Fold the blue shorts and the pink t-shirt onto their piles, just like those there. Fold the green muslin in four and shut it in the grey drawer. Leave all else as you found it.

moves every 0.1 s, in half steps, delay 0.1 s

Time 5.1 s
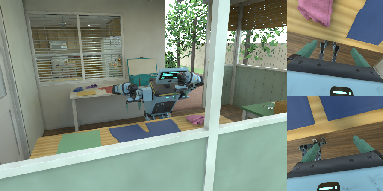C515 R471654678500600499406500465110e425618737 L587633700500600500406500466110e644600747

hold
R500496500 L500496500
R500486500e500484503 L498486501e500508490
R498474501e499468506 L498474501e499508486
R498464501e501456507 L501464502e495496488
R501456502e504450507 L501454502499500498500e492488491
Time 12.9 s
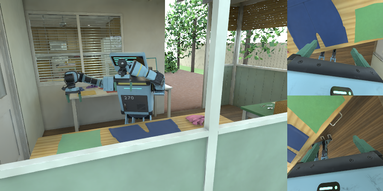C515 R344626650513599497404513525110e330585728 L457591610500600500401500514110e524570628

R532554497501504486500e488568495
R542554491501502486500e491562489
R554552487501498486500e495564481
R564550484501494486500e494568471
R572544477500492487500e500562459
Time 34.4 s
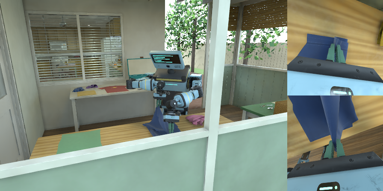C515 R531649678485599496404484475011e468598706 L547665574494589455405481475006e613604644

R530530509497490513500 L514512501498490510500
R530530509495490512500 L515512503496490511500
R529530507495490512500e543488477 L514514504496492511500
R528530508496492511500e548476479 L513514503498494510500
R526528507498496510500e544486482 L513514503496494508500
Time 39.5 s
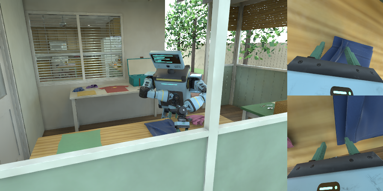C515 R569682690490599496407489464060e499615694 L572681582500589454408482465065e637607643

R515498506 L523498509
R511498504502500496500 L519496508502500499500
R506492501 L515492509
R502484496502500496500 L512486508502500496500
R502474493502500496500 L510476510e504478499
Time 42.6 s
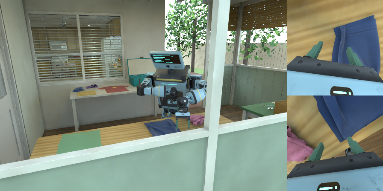C515 R566666680500600500401500517077e491610696 L572665592498595468403506524078e641597643

R486504486500530500500 L484504503508534491500e483500498
R486504486500530500505e490496503 L484504503508534491500e480496498
R486506486500532500500 L483504504506536492500
R486506486500532500500 L485504504508536494504
R486506486500530500500 L485506504509534492500
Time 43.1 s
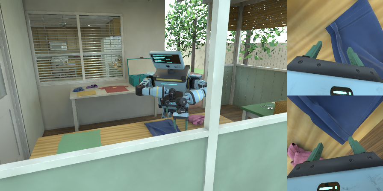C515 R562667676500600501411500546082e488610697 L567667593496597476418510556086e636597643

R487504485500530500504 L484504503508534491500
R486506486500532500500 L483506501506534492500
R487506487498530501503 L484506503506534492504
R487506487498528501500 L487506503506534492500
R487506487500528500500 L486504501505532493500
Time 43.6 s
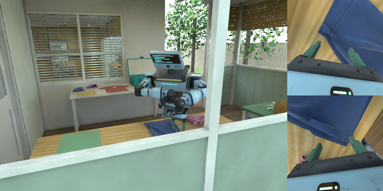C515 R558668672500600500428500569089e486612698 L563668594497599484441511580090e630600642

R487508487500528500500 L486506501505530493500
R487508487500528500505 L486508501506530495505e472500500
R487508490500526500500 L487508500506528495500e473500502
R488506492500524500500 L487504500505528493500
R490508490500522500500 L490506500505526493500
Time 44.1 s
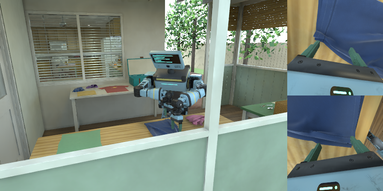C515 R554671669500600500448500585094e484614699 L559670594499600490467509594095e622601643

R490508490500520500504e494498502 L490506500505522496504
R491508492500518500500 L492508499503520497500
R492508494500518500500 L492508499502518496500
R492510496500516500500 L493510498502516496500
R492510496499514498500 L493510498502514499500
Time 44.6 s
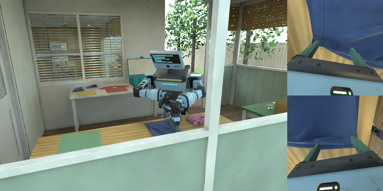C515 R552673667500600500464500593098e483614699 L557672594501600494486507599099e617603643

R493514498500512500500 L493512498502512499500
R493516498500512500503 L493514498502512499500
R495518497500512500500 L493520498500512500500
R493522498500510500500 L493524498498510501500
R496524498500508500500 L495524497500508500500
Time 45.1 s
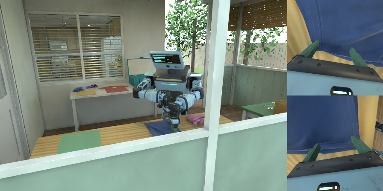C515 R550678666500600500475500597101e481618700 L555677593500600494497506600099e614607644

R496524498500508500500 L496524498500508500500
R497522500 L497524500
R498520501500502500500 L499522498498504501500
R500518500 L499518498
R500518500 L500518500
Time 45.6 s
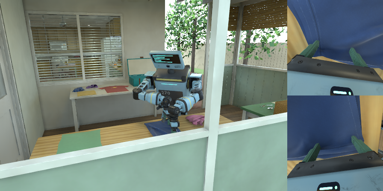C515 R549684666500600500479500598101e481621701 L554683593500600494502506600099e612610645

R500516500 L500516500
R500512500 L500512500
L500506500
R500502500500500500497
hold
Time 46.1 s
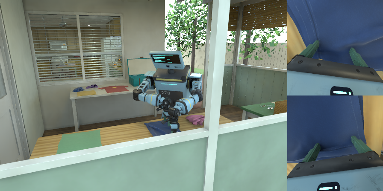C515 R549686666500600500479500598100e482622701 L554685593500600494502506600099e612612645

R500500500500500500490
hold
R500500500500500500510
hold
hold
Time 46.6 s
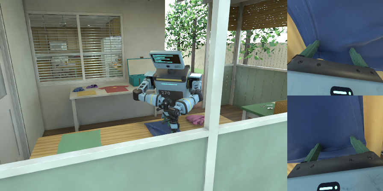C515 R549686666500600500479500598100e482623701 L554685593500600494502506600099e612612645

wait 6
R503502500 L500502500
L503504500
R506504501 L506504501
R507504502 L507502499
R508502504 L510502500
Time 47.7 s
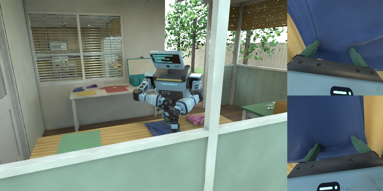C515 R550687666500600500479500598100e482623701 L555686593500600494502506600099e613612645

R509502505 L510502500
R512502505e506494495 L512500498
R514502504 L513500500
R514500504 L516500500
R515500506 L514500499e513490497
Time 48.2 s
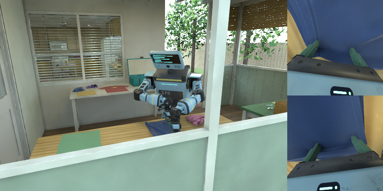C515 R553687667500600500479500598100e484622700 L558686593500600494502506600099e617612644

R517502504500500500500 L516500500
R517502504 L517500499
R515502506 L517502499
R515502506 L516502500
R515500506 L516500500
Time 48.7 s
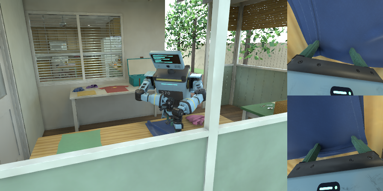C515 R557687669500600500479500598100e488623699 L563686593500600494502506600099e621610643

R515500506 L514500499
R514502504 L514500499
R511502504 L513500500
R510502502 L510500500
R508502504 L507502499
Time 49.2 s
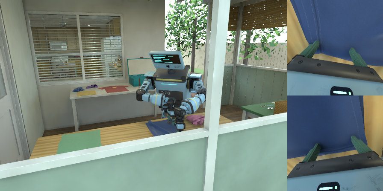C515 R561687670500600500479500598101e490623698 L566686593500600494502506600099e625610643

R504500502500500500497
R501500502500500500509
hold
R500502500
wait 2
R504502502 L500496500
